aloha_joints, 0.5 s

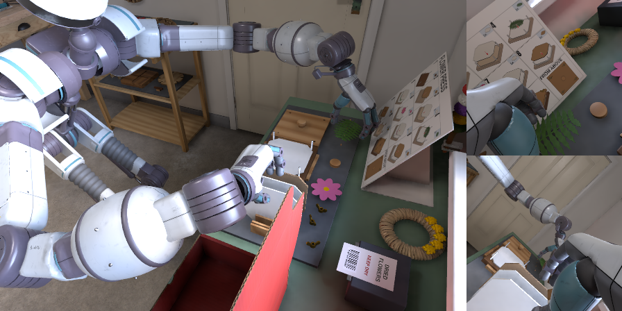R joints 104 44 -48 84 119 -73 -64, 829 -153 203, 19 42 -89, -9 91 41, 46, tips 21 25 153, 30 91 155, 6 92 154. L joints 113 44 -66 79 68 -72 18, 935 281 87, -9 2 -100, -97 23 9, 81, tips 21 -7 153, 30 -109 155, 6 -107 155. Torso joints 277. Base. Camera 1015 -611 740, -38 64 -67, 89 45 -7
[1.965, 0.768, -1.146, 1.375, 1.182, -1.256, 0.321, 0.68, 0.021, -0.007, 0.153, 0.030, -0.109, 0.155, 0.006, -0.107, 0.155, 1.822, 0.765, -0.831, 1.458, 2.069, -1.278, -1.123, 0.39, 0.021, 0.025, 0.153, 0.030, 0.091, 0.155, 0.006, 0.092, 0.154, 0.277, 0.000, 0.000, 0.000]

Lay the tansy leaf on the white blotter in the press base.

[1.958, 0.819, -1.156, 1.676, 1.069, -1.334, 0.646, 0.65, 0.021, -0.009, 0.153, 0.030, -0.107, 0.155, 0.006, -0.106, 0.155, 1.821, 0.765, -0.831, 1.458, 2.069, -1.277, -1.124, 0.39, 0.021, 0.025, 0.153, 0.030, 0.091, 0.155, 0.006, 0.091, 0.155, 0.278, 0.000, 0.000, 0.000]
